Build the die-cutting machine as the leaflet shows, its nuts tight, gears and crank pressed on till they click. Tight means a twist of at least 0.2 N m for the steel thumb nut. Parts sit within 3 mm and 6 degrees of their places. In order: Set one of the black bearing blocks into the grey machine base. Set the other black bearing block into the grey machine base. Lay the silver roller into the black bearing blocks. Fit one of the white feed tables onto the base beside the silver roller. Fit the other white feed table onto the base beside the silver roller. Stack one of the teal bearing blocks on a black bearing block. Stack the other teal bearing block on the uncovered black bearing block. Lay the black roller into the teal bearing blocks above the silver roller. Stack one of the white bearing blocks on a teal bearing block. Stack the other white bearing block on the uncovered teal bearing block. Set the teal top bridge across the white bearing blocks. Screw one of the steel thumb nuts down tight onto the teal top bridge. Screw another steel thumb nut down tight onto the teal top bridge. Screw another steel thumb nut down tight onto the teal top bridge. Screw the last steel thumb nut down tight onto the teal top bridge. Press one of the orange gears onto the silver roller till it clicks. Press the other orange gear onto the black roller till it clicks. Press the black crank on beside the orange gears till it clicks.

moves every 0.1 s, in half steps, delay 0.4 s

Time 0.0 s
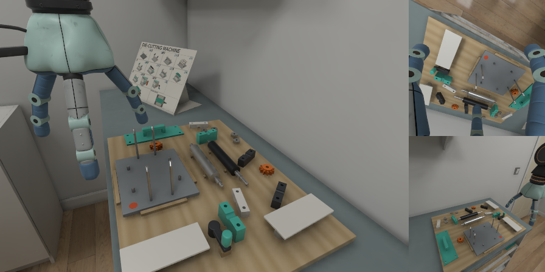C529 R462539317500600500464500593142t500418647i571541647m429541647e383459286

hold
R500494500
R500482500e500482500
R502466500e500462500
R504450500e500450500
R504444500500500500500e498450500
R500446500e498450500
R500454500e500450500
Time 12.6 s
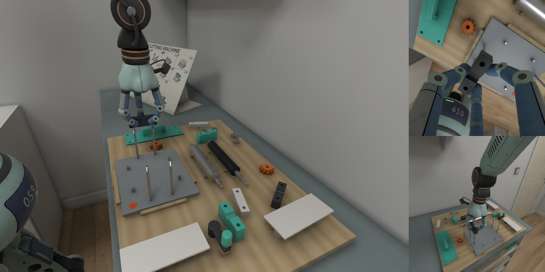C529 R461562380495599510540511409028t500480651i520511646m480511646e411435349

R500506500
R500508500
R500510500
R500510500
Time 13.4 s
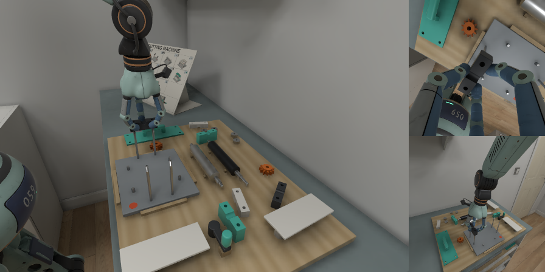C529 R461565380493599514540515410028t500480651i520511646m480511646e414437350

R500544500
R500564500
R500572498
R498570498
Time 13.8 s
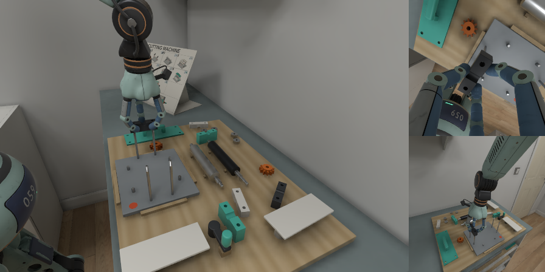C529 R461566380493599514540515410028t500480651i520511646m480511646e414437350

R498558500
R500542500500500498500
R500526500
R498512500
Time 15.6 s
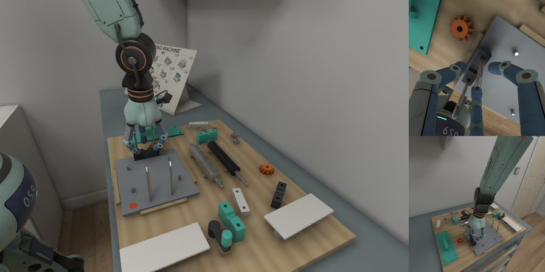C529 R461582380494599514541515410040t500473651i524514647m475514647e426444355

R560498481496426500500t500501500
R562512479498422500500
R562514479498422498500
R562516477498422496500
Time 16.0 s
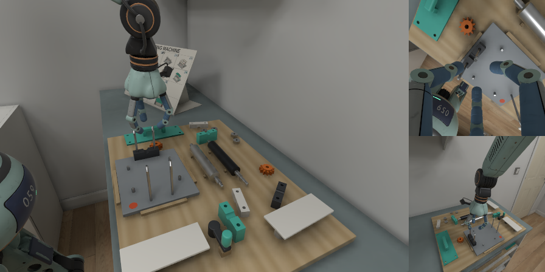C529 R466563378492599512560514421044t500470647i526515647m474515647e416438350

R560516477500422496500
R560516479500422498500
R560516479500422496500
R560516479500424496500
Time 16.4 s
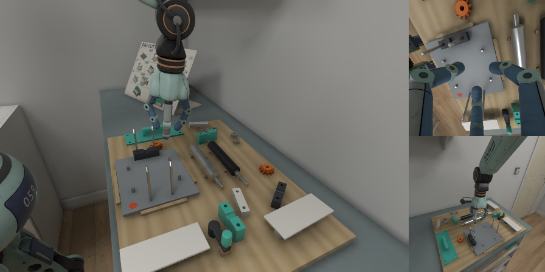C529 R479565373488599504593513467043t500470647i525515647m474515646e426443351

R560516477500422496500
R562516477502422496500
R562516477502422496500
R560516477502422496500
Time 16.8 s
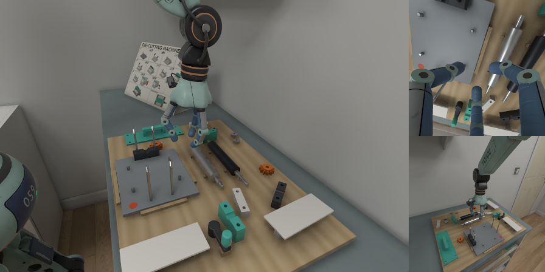C529 R493569368489599498596511524043t500470647i525515647m474515646e434450352

R560516477502422496500
R560516477502422498500
R560516477502422498500
R560516477504422498500
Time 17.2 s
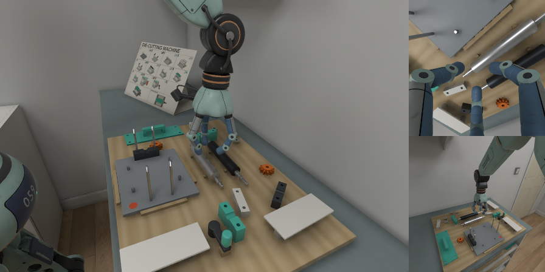C529 R504572364493600495573509568043t500470647i525515647m474515646e442457351

R560516477504422498500
R560516477504422498500
R562516477502422500500
R562516477502422500500
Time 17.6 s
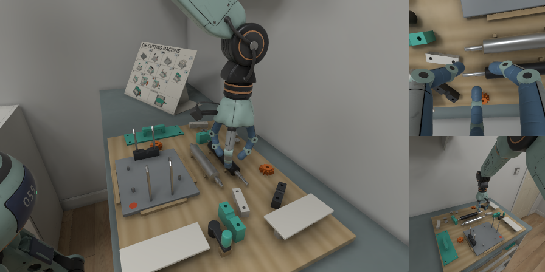C529 R519575358498600495516506599043t500470647i525515647m474515646e449464349

R560516477504422500500
R558514479504426500500
R552514479502432500500
R542512484502446500500
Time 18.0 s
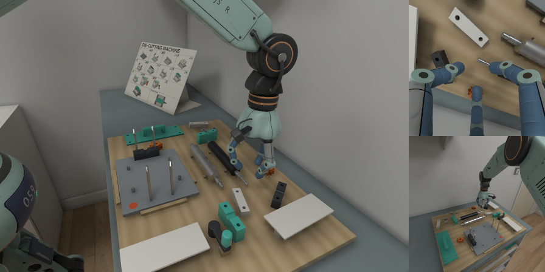C529 R533579353500600497459503591043t500470647i525515647m474515646e456474346

R529508491500464500500
R514504495500482500500
hold
hold
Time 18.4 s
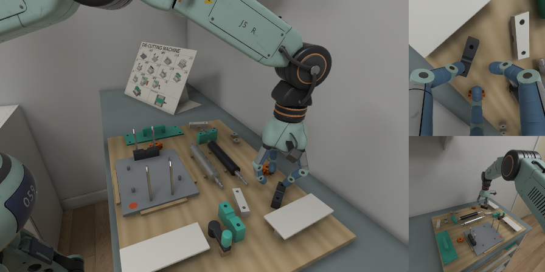C529 R545582348499600499419500558043t500470647i525515647m474515646e463488343

hold
R500512500500500498500
R500524498
R500530498
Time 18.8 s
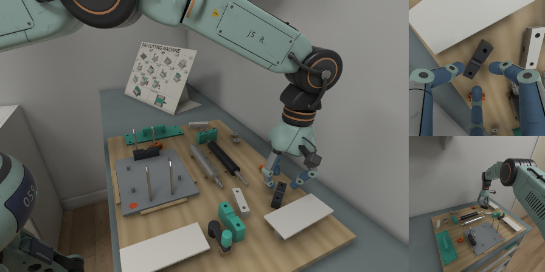C529 R547583348499600500412500548043t500470647i525515647m474515646e465494342

R500530500
R500524500
R500518500
hold
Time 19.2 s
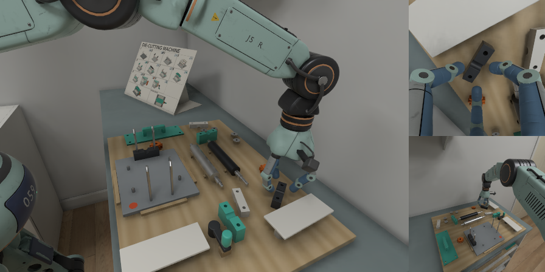C529 R547585347500600500412500548043t500470647i525515647m474515646e465495342

hold
hold
Rt500504501i495497500m504498500
Rt500506501
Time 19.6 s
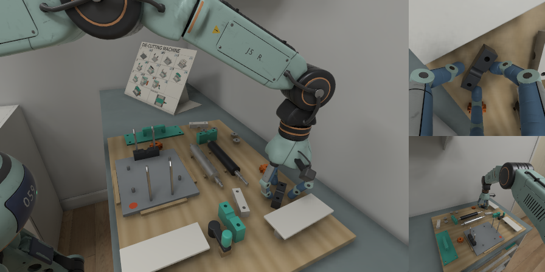C529 R547591347500600500412500548043t500470647i525515647m474515646e466498342

Rt500506501i495497500m504498500
Rt500506501m504498500
Rt500507500
Rt500508499m502499500
Rt500508499
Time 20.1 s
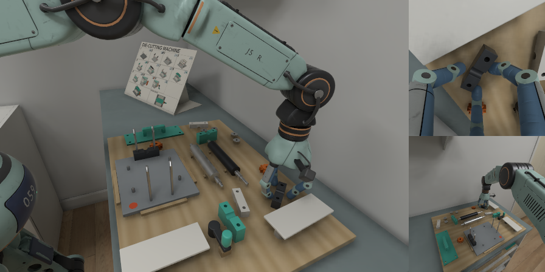C529 R547591347500600500412500548037t500473647i522513647m477513647e466498342

Rt500508499i499498499m502497500
Rt500508498i498496498m502495499
Rt500509498i498494498m503493499
Ri498492497m503491497
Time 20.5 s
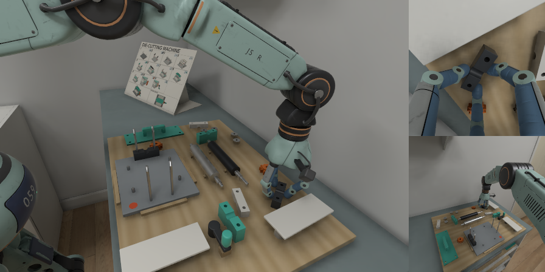C529 R547591347500600500412500548030t500480648i520513647m480513647e466498342

Ri497491498m504490497
R498498500
R492482499500502500500
R482462500500506500500
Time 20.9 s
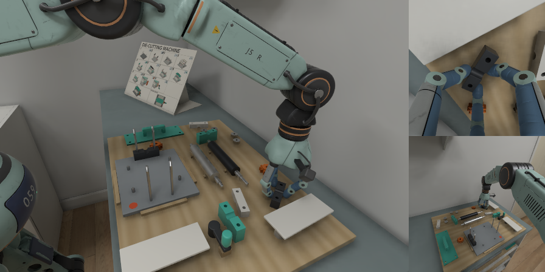C529 R547591347500600500412500548028t500482649i520513647m480513647e466497342

R452450498500514498500
R422448495498522496500
R406452494496526498500
R404456495496526500500
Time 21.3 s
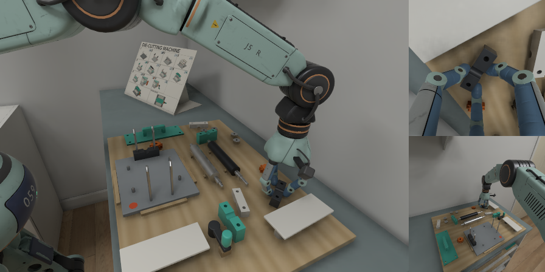C529 R546588347500600500413500549027t500480651i520511647m480511647e466495342

R404456495496526500500
R402454495496526498500
R402456495496526498500
R404458495496528500500
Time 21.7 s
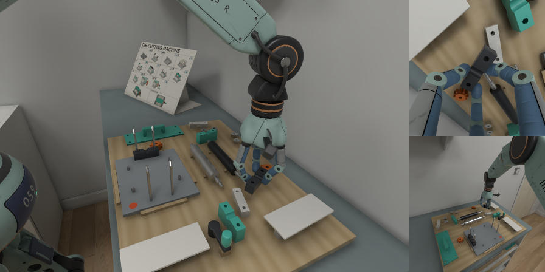C529 R530578346503600498422504562027t500480651i520511647m480511647e456473342

R404458493496528500500
R404458493496526500500
R408472494496526500500
R414486496496524500500
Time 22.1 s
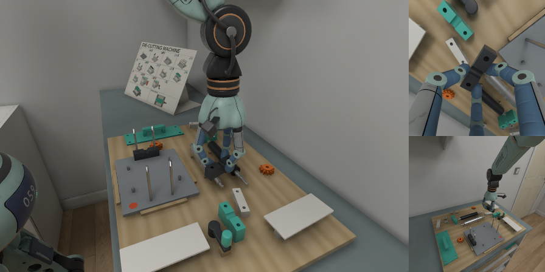C529 R511569345505600495434507575027t500480651i520511647m480511647e440453342

R432498498498518502500
R454504498498514502500
R478506498
hold
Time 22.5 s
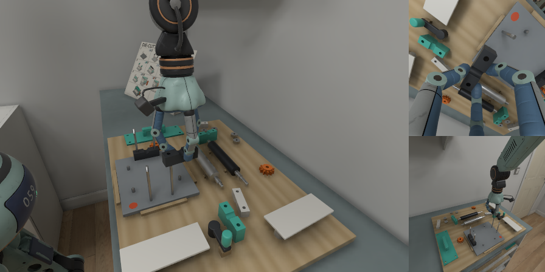C529 R488561344505599491452510587027t500480651i520511647m480511647e424441342

R500500500
hold
hold
R500504500498500500500
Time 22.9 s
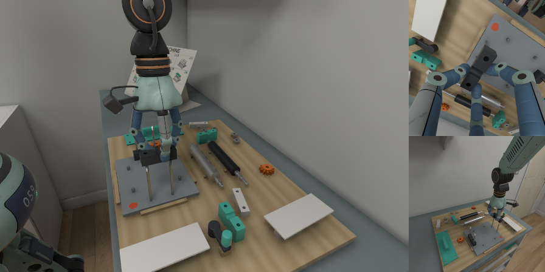C529 R480562343504599489459512591027t500480651i520511647m480511647e418437342

R500506500
R500506500498500498500
R500506500
R500508500
R500508500
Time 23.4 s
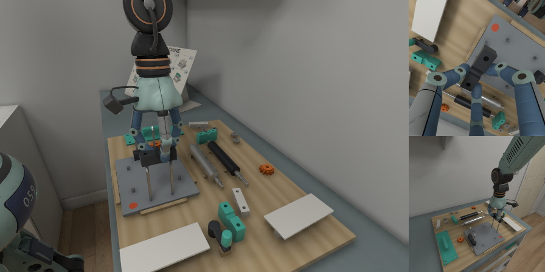C529 R480562343504599489459512591027t500480651i520511647m480511647e418437342

R500508500
R500508500
R500506500
hold
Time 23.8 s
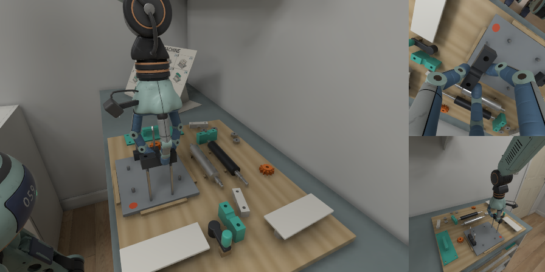C529 R480564343505599488459513590027t500480651i520511647m480511647e419438342

hold
hold
R500520500
R500544500
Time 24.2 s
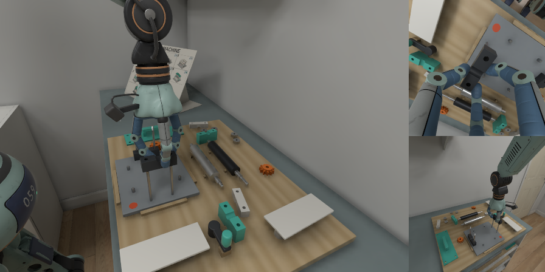C529 R480565343505599488460513591027t500480651i520511647m480511647e420438343

R500564500
R500572500
R500568500
R500558500
R498542500
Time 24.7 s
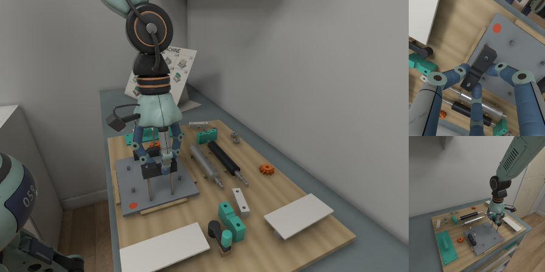C529 R480572343505599488460513591027t500480651i520511647m480511647e423440343

R498528500
R500512500
hold
R500500500
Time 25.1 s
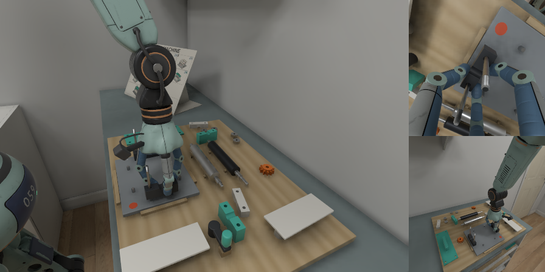C529 R480585343505599488460513591027t500480651i520511647m480511647e433447345

hold
Rt500508497i500501500m500501500
Rt500503499i500501500m500501500
R500498500t500499500i501500500m499500500
Rt500496500i503500500m497500500
R500494500t500494500i505501500m495501500
R500474500t500481496i515508499m485508499
R502450502500504500500t500484496i514508500m487508500
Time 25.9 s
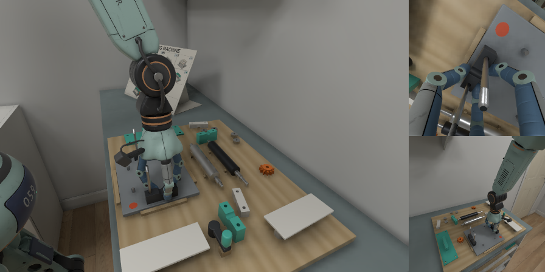C529 R480588343505599488460513591029t500480650i520512647m480512647e436450345

R509426513502518500500t500490497i508505500m493505500
R518412524502532502500t500499499i500501500m500501500
R529418537504548502500t500502500i497499500m502499500
R536436545506562501500i498499500
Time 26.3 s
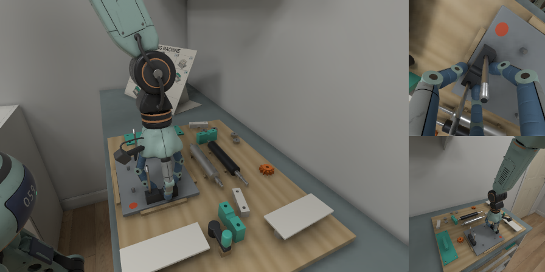C529 R480585343505599488459513590041t500472650i525514647m475514647e434448345

R540468552506570501500
R539500554506572501500
R540528552506572499500
R540542552506574497500
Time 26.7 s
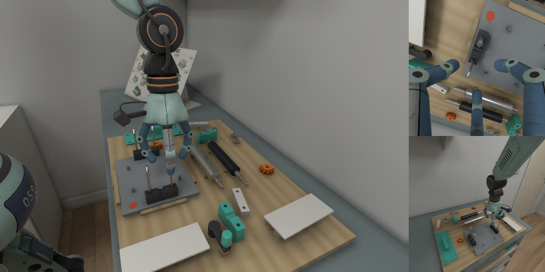C529 R483568348502599489481511597059t500462647i532519647m468519647e425442345

R540548552506574497500
R539548554506574497500
R536544549505568494500
R530538543503562494500
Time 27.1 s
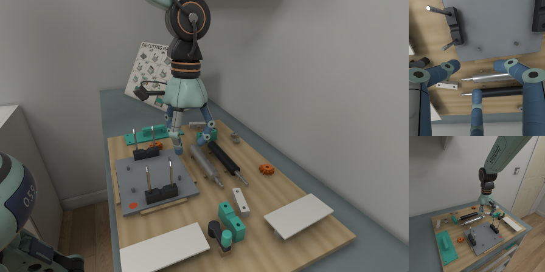C529 R492567359497600493533507594057t500463647i531518647m469518647e431446349

R523530532502548496500
R516522524502532496500
R509510513502516496500
R504502504502506498500
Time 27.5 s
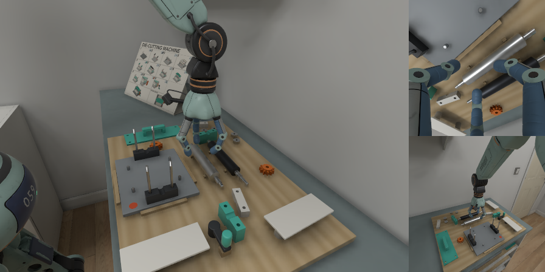C529 R500577371498600498577503563057t500463647i532518647m469518647e440456354

hold
hold
hold
hold
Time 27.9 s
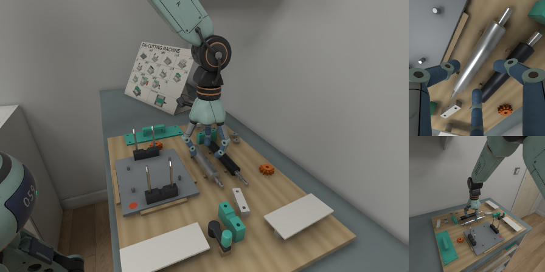C529 R504581376500600499591501541057t500463647i532518647m469518647e443460357

R498516500
R498532498
R500538500
R500536500
R500528500
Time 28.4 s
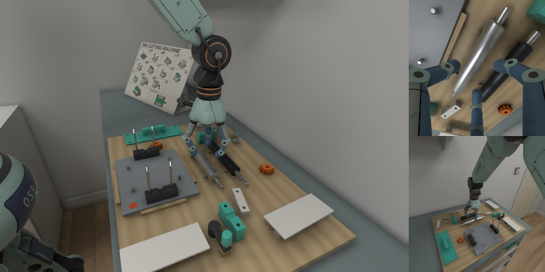C529 R504581376500600500591500541057t500463647i532518647m469518647e443460357

R500522500
R500512500
hold
hold
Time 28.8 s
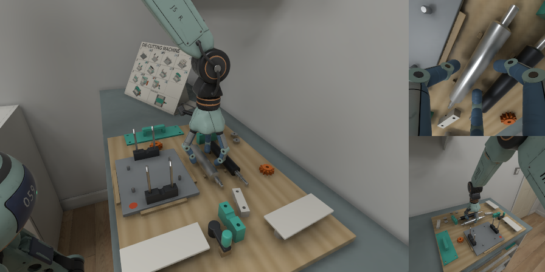C529 R504589376500600500591500541057t500463647i532518647m469518647e446464358

Rt500511500i493496500m507496500
Rt500508503
Rt500508503
Rt500510501
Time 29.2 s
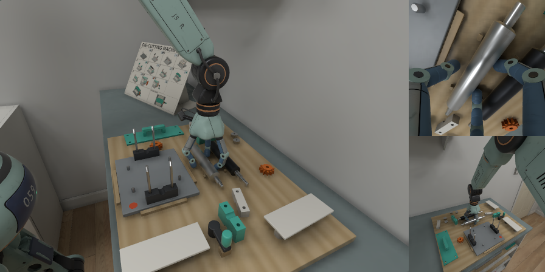C529 R504591376500600500591500541057t500463647i532518647m469518647e448466358

Rt500513500
Rt500514499i499499500m501499500
Rt500516497i499497500m501497500
Rt500518495i498495500m501495499
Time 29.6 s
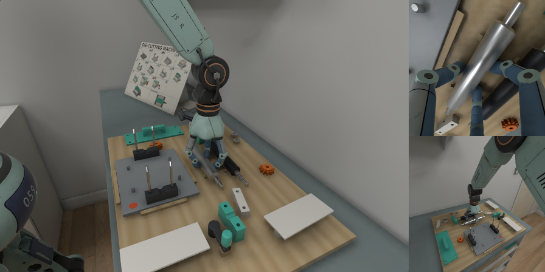C529 R504591376500600500591500541042t500472650i525515647m475515647e448466358

Ri498493499m502493498
Ri498491498m502491497
Ri498489497m502489497
hold
R502498500
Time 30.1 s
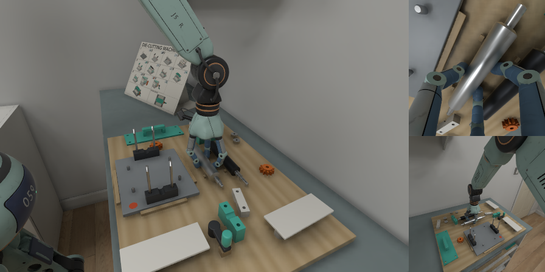C529 R503591376499600500591501541039t500477652i525517647m475517647e447466358

R500482500
R494458497
R473438488
R450426477
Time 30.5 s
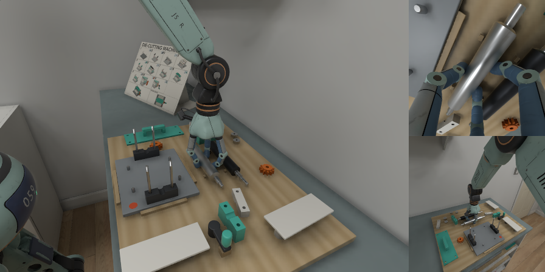C529 R504591376499600500591501541039t500476652i525515647m475515646e448466358

R434424470
R429430467
R429436467
R427442467
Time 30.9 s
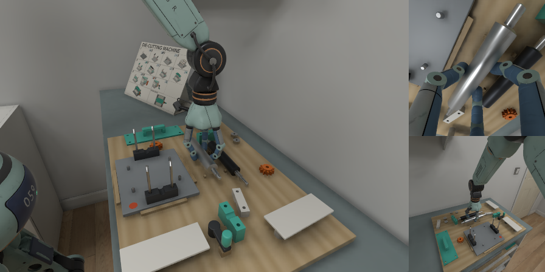C529 R500582374500600500591500541039t500476652i525515647m475515646e443460356

R423466465
R427498467
R452538478
R477564490
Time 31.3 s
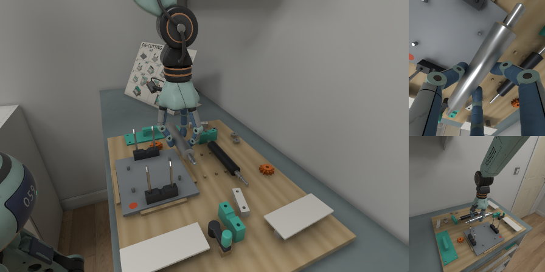C529 R485568368501600500591499541039t500476652i525515647m475515646e428445351

R492560495i500499500m500499500
R496542498i500498500m501498501
R496520500i499496500m501496501
Ri499490499m502490500
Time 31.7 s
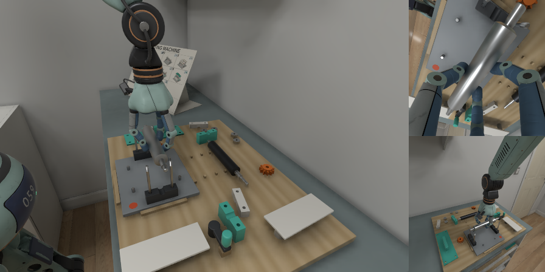C529 R472571362500600500591500541038t500476652i525515647m475515646e420439347

Ri498486498m502485498
Ri496485497m504484496
R498498498
R494498497498500500500
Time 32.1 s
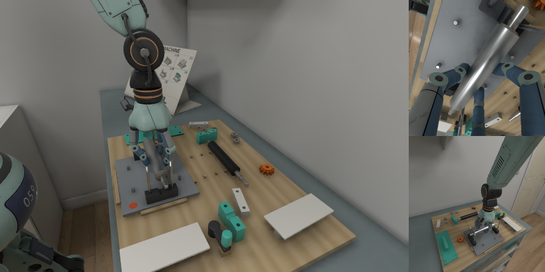C529 R471579361500600500591500541040t500480652i525519647m475519648e426443349

R492498495
R494496497498502500500
hold
hold
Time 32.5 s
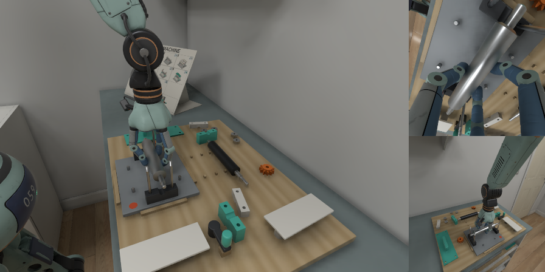C529 R471579361500600500591500541038t500477652i525516647m475515648e426443349

hold
R502508500502498500500
R504518502502496500500
R504522502
R500520500
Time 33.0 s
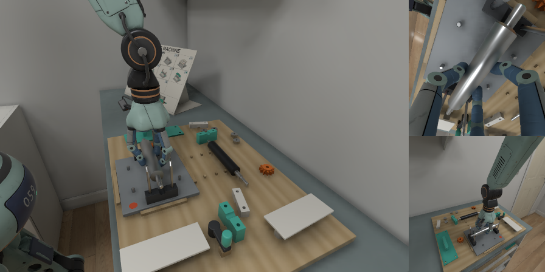C529 R470579361500600498592501540038t500477652i525515647m475515647e425443349

R500516500
R500514500
R500510500
R500506500
